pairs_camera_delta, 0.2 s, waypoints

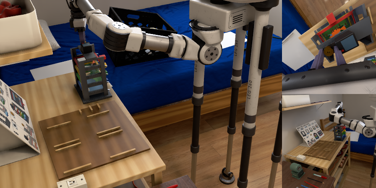R -266 -239 1641, 6 85 52, 7 52 -85, 31. Base. Camera 878, -5 -85 -52

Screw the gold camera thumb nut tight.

position x=-1 y=+0 z=+1 rotation rx=-1.0 ry=-14.9 rz=-9.1 | base forward=+0 left=+0 turn_left=+0.0
